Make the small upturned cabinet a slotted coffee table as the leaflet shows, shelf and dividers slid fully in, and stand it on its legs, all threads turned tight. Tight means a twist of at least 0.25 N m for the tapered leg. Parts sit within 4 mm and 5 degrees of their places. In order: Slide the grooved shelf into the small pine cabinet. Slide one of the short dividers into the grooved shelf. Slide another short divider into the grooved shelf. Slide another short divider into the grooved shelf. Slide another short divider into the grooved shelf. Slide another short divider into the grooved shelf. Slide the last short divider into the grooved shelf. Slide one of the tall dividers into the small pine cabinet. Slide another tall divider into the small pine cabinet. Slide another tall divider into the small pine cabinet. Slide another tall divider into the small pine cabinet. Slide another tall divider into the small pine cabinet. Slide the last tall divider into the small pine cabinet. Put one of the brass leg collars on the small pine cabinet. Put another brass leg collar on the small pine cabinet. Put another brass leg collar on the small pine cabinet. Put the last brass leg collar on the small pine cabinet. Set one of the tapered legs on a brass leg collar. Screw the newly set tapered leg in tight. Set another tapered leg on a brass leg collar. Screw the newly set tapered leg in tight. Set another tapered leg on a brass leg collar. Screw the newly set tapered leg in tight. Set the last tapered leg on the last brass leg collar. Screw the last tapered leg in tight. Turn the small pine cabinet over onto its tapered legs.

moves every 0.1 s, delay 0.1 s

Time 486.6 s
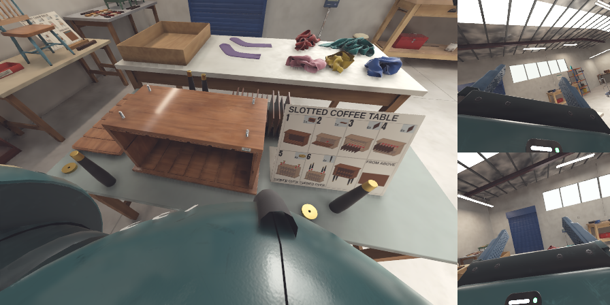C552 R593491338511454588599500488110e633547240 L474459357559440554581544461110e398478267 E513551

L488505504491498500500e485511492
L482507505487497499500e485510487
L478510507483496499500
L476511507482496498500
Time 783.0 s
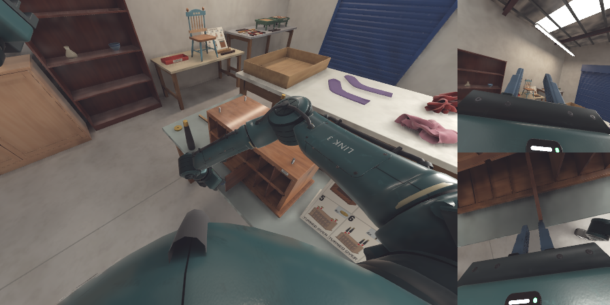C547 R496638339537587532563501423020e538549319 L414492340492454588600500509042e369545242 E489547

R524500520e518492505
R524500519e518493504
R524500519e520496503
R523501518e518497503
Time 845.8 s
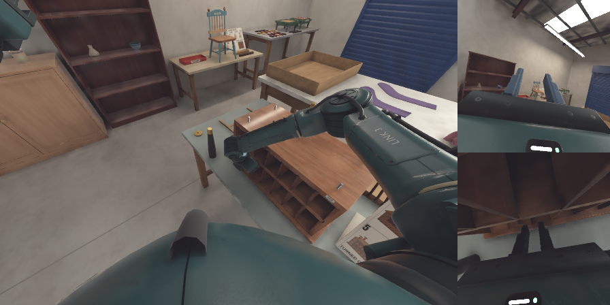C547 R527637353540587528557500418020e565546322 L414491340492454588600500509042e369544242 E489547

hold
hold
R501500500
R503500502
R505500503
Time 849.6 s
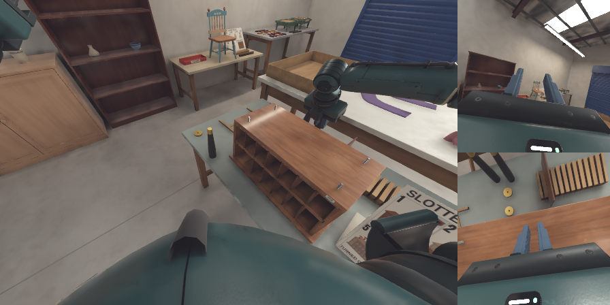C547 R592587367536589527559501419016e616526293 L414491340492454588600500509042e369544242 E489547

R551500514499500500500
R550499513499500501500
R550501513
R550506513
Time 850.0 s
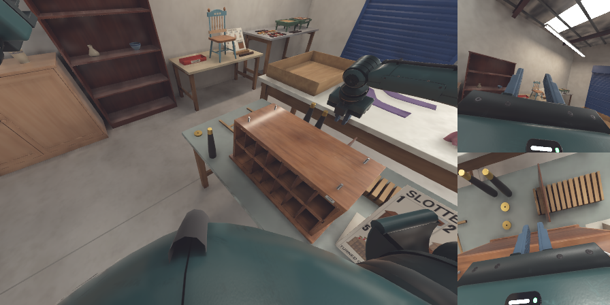C547 R614588373535590526559501419016e620528289 L414492340492454588600500509042e369544242 E489547

R548512513500499500500
R543522512e497505505
R538532510500500501500
R529540509
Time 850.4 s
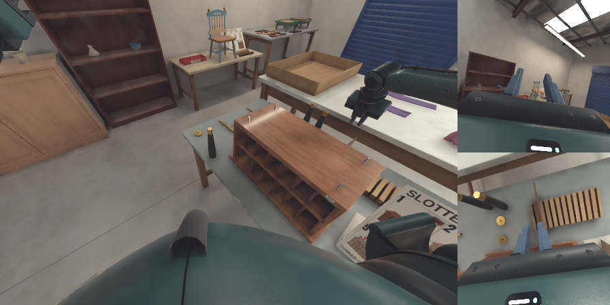C547 R634596378534590526560501420016e619531291 L414491340492454588600500509042e369544242 E489547

R523546507
R517547506
R514544504
R509534503
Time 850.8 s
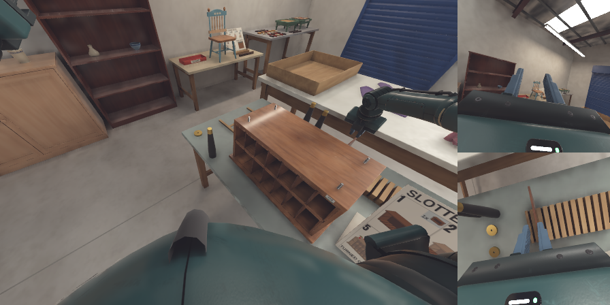C547 R643616380534590526559501420016e615539297 L414491340492454588600500509042e369544242 E489547

R506524503
R502512502
hold
R500501500
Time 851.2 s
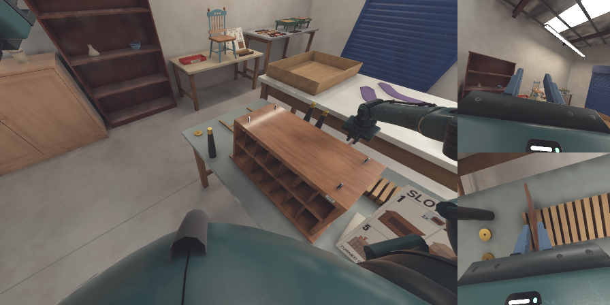C547 R645622381534590526560501420016e612543299 L414491340492454588600500509042e369544242 E489547

hold
hold
hold
R499505500500499501500
R499511500
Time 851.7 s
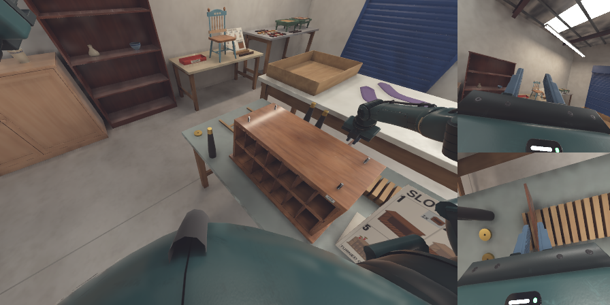C547 R645622381534590526560501420016e612544299 L414491340492454588600500509042e369544242 E489547

R499513500500499500500
R499513500500499500500
R500512500e494504505
R500513500
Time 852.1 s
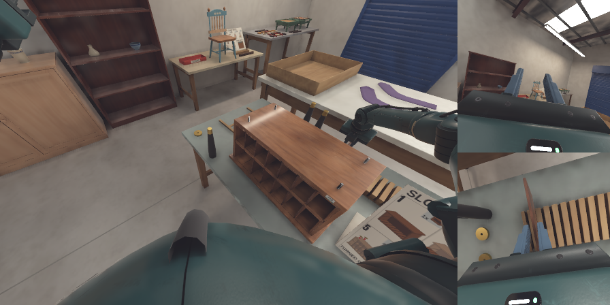C547 R644628381533591527561501421016e610547301 L414491340492454588600500509042e369544242 E489547

R500512501
R500512500
R499511500
R500509500
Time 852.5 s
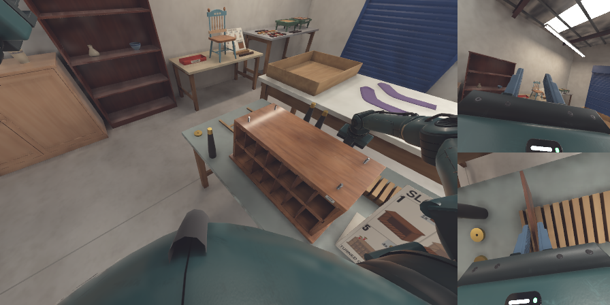C547 R644634381533591527561501421016e608550302 L414491340492454588600500509042e369544242 E489547

R500505500
hold
hold
R500500500500500500484
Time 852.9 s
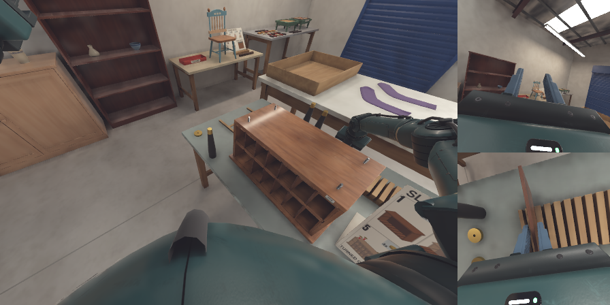C547 R644635381533591527561501421016e607551303 L414491340492454588600500509042e369544242 E489547

hold
hold
hold
hold
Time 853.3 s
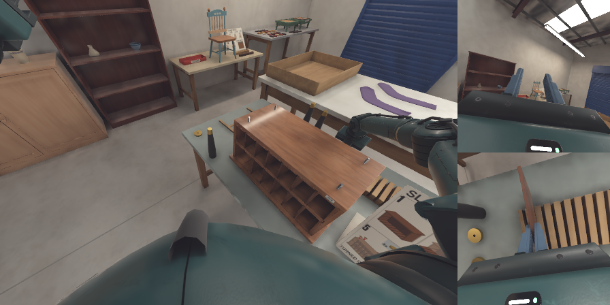C547 R644635381533590527561501421005e607551303 L414491340492454588600500509042e369544242 E489547

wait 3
R500490500
R500479499
R501471500
R501467500
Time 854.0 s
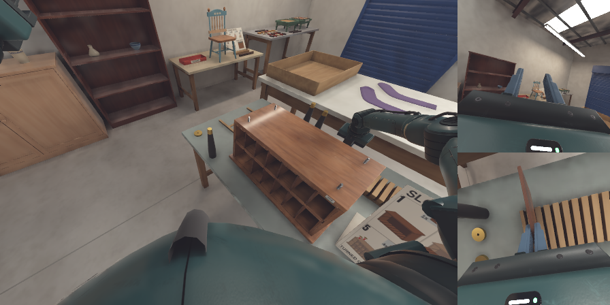C547 R644628381533590527561501421005e610546300 L414491340492454588600500509042e369544242 E489547

R501458500
R501451500
R500449500e510476490 Le500499500
R500454500
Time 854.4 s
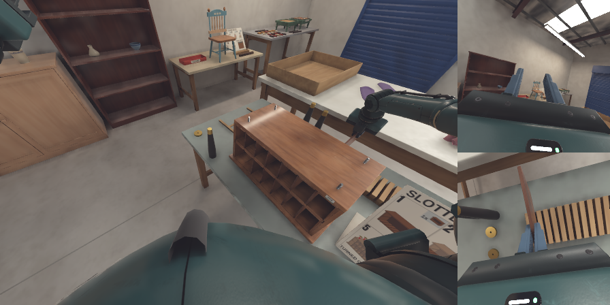C547 R644608381533591527561501421005e616537295 L415491340492454588600500509042e369544242 E489547

R500465500
R501477500
R500488500
R500495500
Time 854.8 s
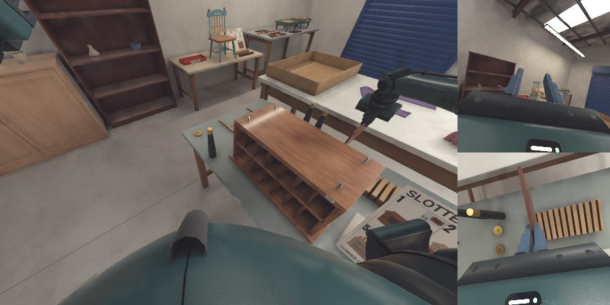C547 R645597381533591527561501421005e617533293 L414491340492454588600500509042e369544242 E489547

hold
hold
hold
R495489500
R490476499
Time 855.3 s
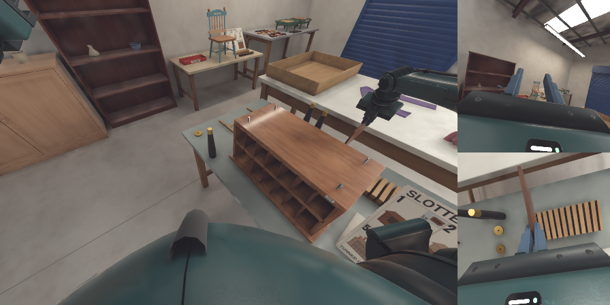C547 R644596381533591527561501421005e618532293 L414491340492454588600500509042e369544242 E489547

R485463497
R481456496
R478451496e501482495
R476452495e499481497
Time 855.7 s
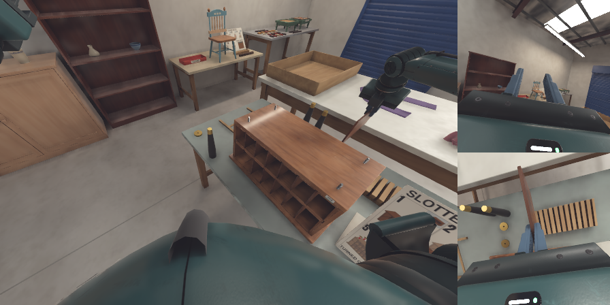C547 R637580380533591527561502421005e619526290 L414491340492454588600500509042e369544242 E489547

R469457494499501500500
R461466493
R453479492
R449490491
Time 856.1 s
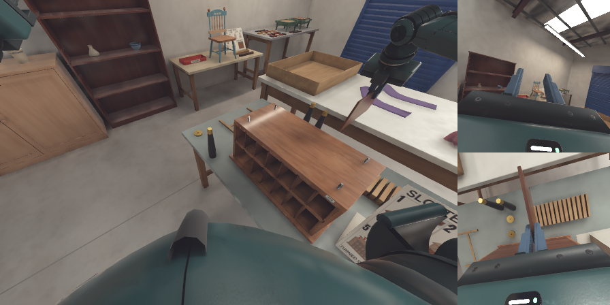C547 R622563377533591526560501420005e618520290 L414491340492454588600500509042e369544242 E489547

R447497491e493491506
R446500491500501500500
R447500490
R446500490
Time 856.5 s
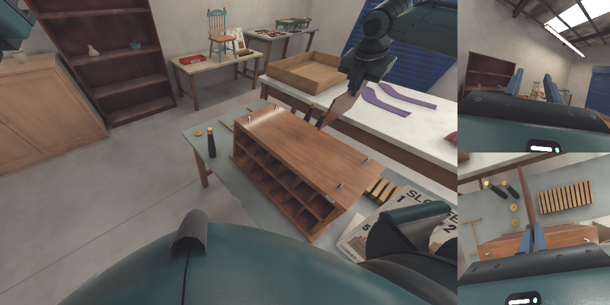C547 R599561373534591526560501420005e614517293 L414491340492454588600500509042e369544242 E489547

R447501490
R446501491e480489516
R446500491e477487517
R447499490499501500500e474489518
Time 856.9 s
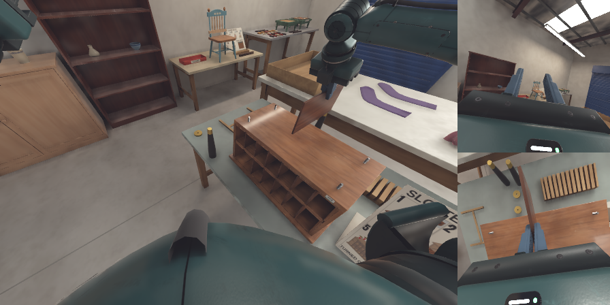C547 R576561369533591526559501420005e606513300 L414491340492454588600500509042e369544242 E489547

R447501490e472491518
R447500491e470492518
R447499491e468492517
R447500490e465492516
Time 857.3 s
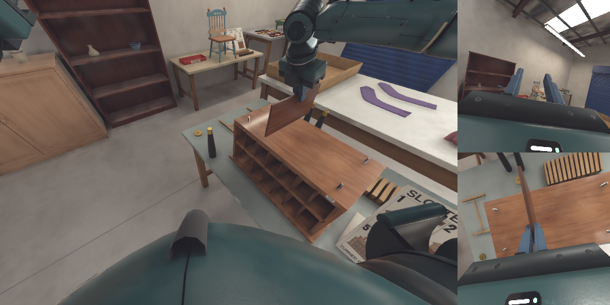C547 R552561365534591524559500419005e593509308 L414491340492454588600500509042e369544242 E489547

R446500491e463494515
R446500491e460495514
R447501490500501500500e458496512
R447500491e456498510
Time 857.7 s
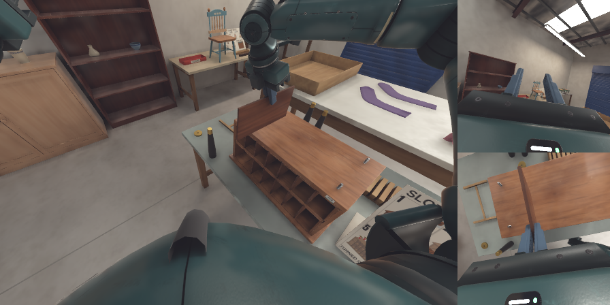C547 R529562360534591524558500419005e575507314 L414491340492454588600500509042e369544242 E489547

R447500491e455499507
R447501491500500501500e455501505
R449508491e455505504
R454518491e458510503
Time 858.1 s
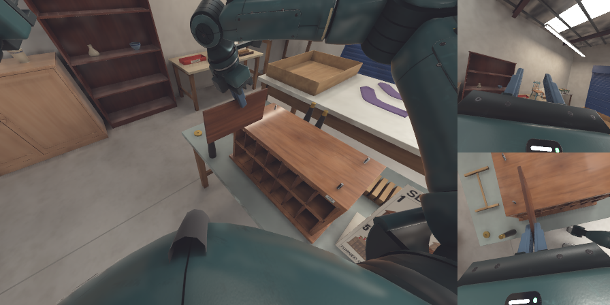C547 R506562357533591523557500418005e555508317 L414491340492454588600500509042e369544242 E489547

R468533494e470517504
R482546497e482523506
R494552499e492525507
R498553500e495525506
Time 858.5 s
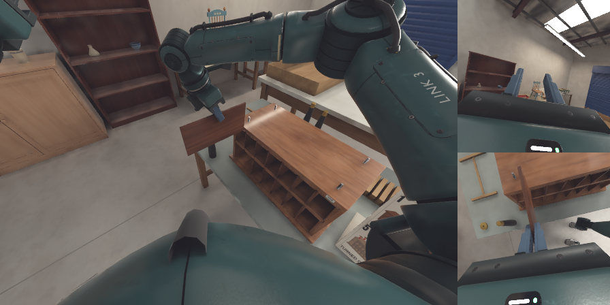C547 R494578354534591523557500418005e545517319 L414491340492454588600500509042e369544242 E489547

R500554500
R500554500
R501554500
R500553500e492528501
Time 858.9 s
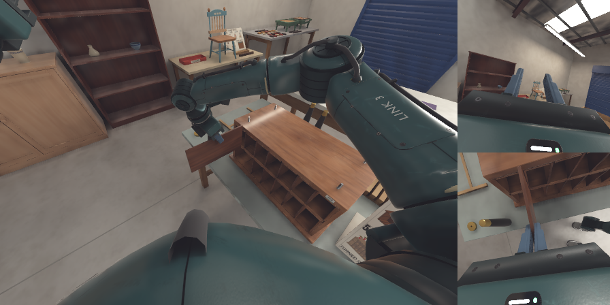C547 R493602354534591523557500418005e543530321 L414491340492454588600500509042e369544242 E489547

R500551500
R500547500
R500536500
R500524500
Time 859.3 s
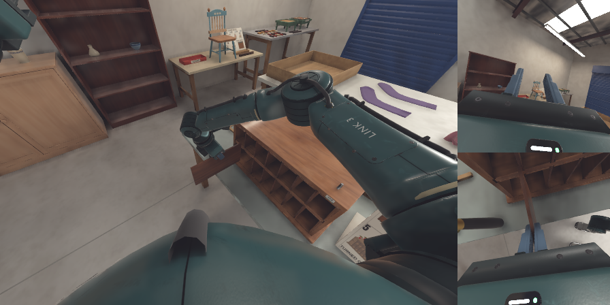C547 R494624354534591523557500418005e539542320 L414491340492454588600500509042e369544242 E489547

R499512500
R500504500
hold
R500500500
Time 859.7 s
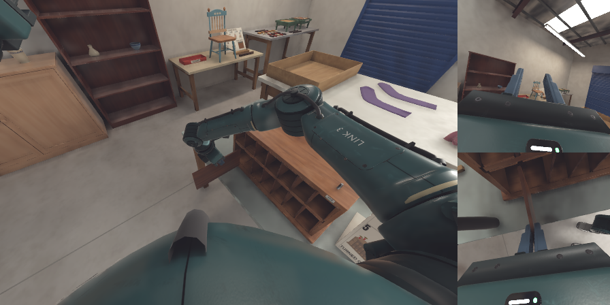C547 R494628354533591523557500418005e538544320 L414491340492454588600500509042e369544242 E489547

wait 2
R503501502501500500500
R506503503
R505503502
R502501501
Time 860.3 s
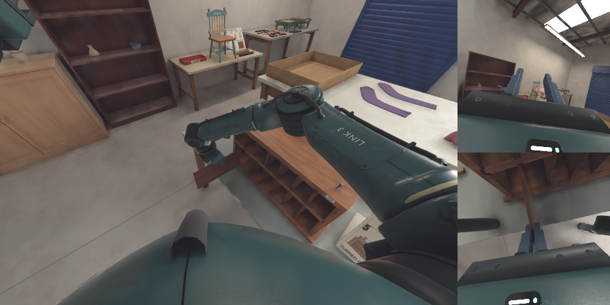C547 R495629355533591524557501418005e540544320 L414491340492454588600500509042e369544242 E489547

hold
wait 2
R501502501
R502503502
R503504502
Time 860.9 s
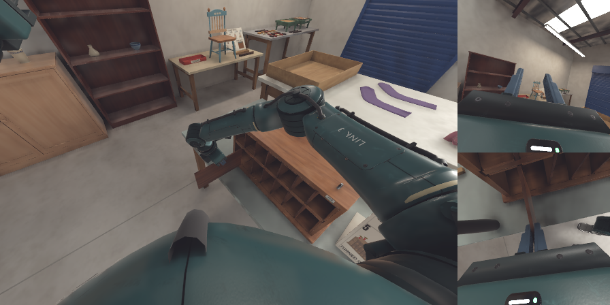C547 R495630355533591524557501418005e540545320 L414491340492454588600500509042e369544242 E489547

R503504502500499501500
R502505501
R501505501
R501505501e499500499
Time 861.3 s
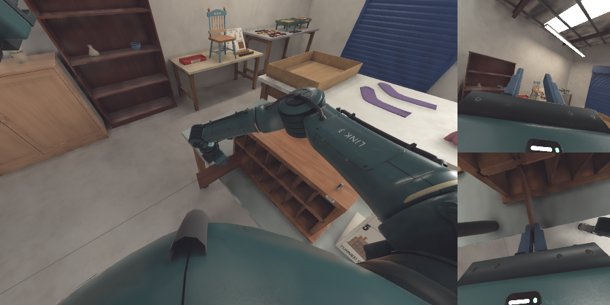C547 R497632356532591524558501419005e541546320 L414491340492454588600500509042e369544242 E489547

R501505501499500500500e499500499
R502503502
R504502503
R505501503500500501500
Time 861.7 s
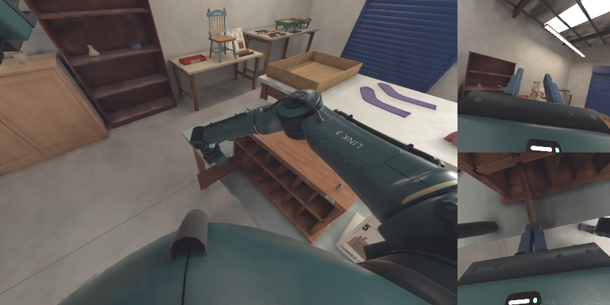C547 R497634357533591524558500419005e540546320 L414491340492454588600500509042e369544242 E489547

R505501503
R505501503
R505500504
R505500504500500500500
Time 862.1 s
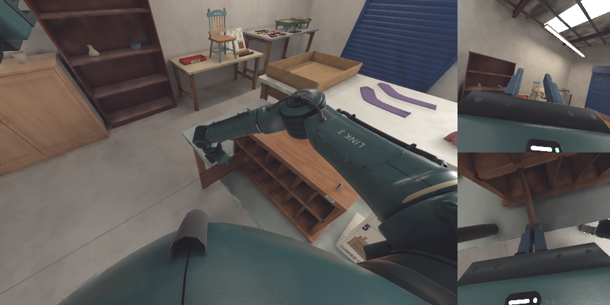C547 R499634358532591524558501419005e542546321 L414491340492454588600500509042e369544242 E489547

R505500504
R505500504
R504500503
hold
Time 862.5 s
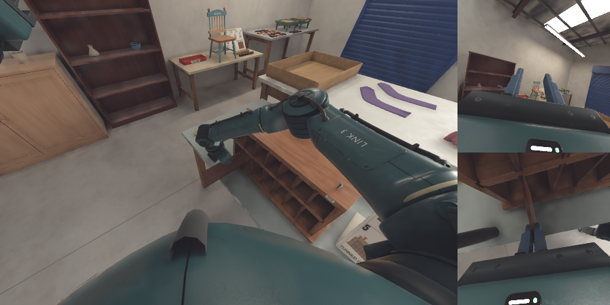C547 R502634360533591524558501419005e544546321 L414491340492454588600500509042e369544242 E489547

hold
hold
R506499504
R512499509500500499500
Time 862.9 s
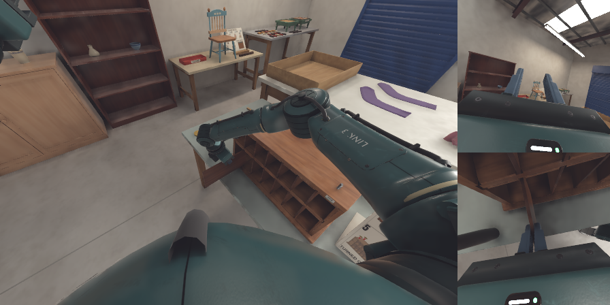C547 R503634361533591524558501419005e545546321 L414491340492454588600500509042e369544242 E489547

R515500511
R515500511
R518499512
R521499515e511496502
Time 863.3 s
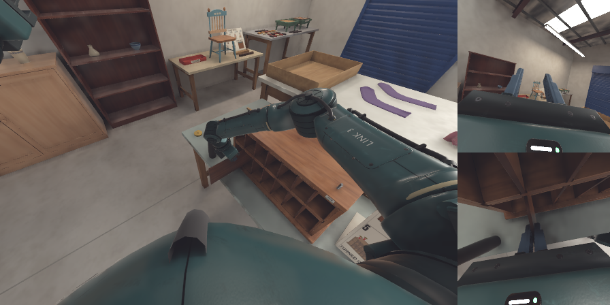C547 R510634366533591524558500419005e549546322 L414491340492454588600500509042e369544242 E489547

R519499514
R515499511
R508499506
R503500502500501500515
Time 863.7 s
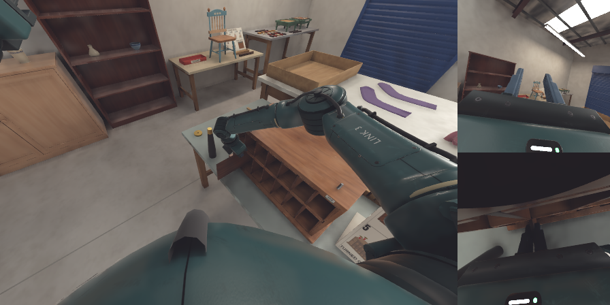C547 R516633370533591524558501419005e552545322 L414491340492454588600500509042e369544242 E489547

hold
hold
R500500500
R499500499
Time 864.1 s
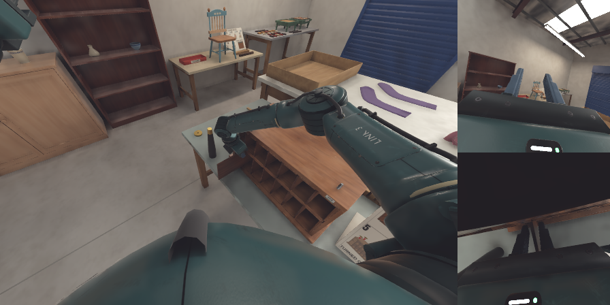C547 R516633370533591524557500418020e552545322 L414491340492454588600500509042e369544242 E489547

R491500494501500499500
R480501487
R469502479501499498500
R462502473502499498500e470504496
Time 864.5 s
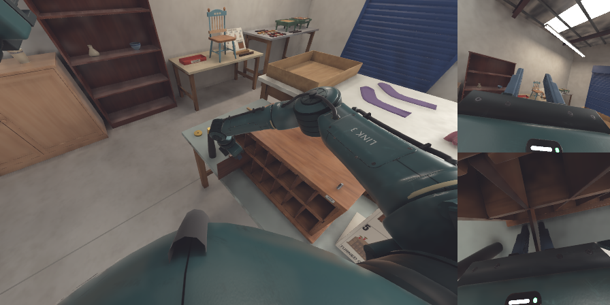C547 R509634365535590525558500418020e547546321 L414491340492454588600500509042e369544242 E489547

R459503470502500498500e466502493
R458503470502500497500
R461503472502500497500
R466503474
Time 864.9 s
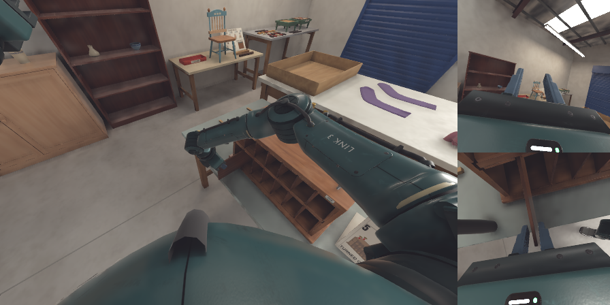C547 R491635352538588528558501419020e532549317 L414492340492454588600500509042e369544242 E489547

R483503479501500499500
R501503485501500498500
R515503498501500499500
R522501512e517493507
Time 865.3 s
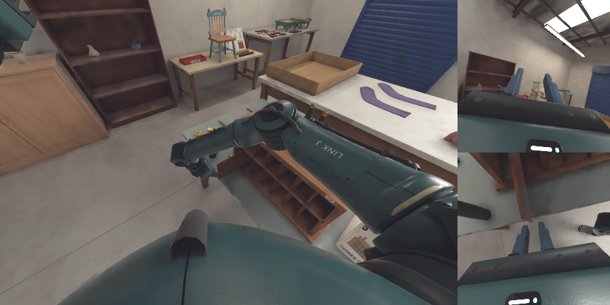C547 R489637346540587529558501419020e530550317 L414492340492454588600500509042e369544242 E489547

R524500518
R525500518
R525500517
R525500517
